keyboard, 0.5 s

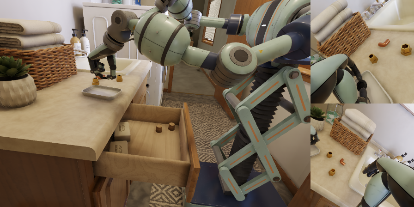R -42 45 818, 0 100 0, -100 0 10, 96, tips 15 -12 123, 21 106 124, 4 106 125, -13 107 122. L -175 180 565, -1 100 0, 91 0 -42, 11, tips 17 -28 107, 18 -63 108, 6 -44 65, -10 -42 58. Camera 403, 3 42 91, 100 -7 0

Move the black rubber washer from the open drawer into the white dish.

L> a5 f49 x4
